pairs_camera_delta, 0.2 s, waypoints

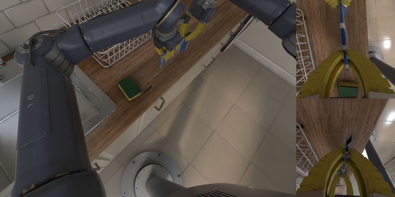R 177 -287 693, -33 58 75, 70 68 -21, 2. L 76 -198 641, 11 19 98, 71 67 -21, 2. Camera 1495, 11 -41 -91

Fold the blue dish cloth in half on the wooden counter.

R: position x=+4 y=-1 z=-8 rotation rx=-0.2 ry=+0.4 rz=-0.2 grip=+3 | L: position x=+3 y=-1 z=-8 rotation rx=-0.8 ry=+0.3 rz=+0.2 grip=+3
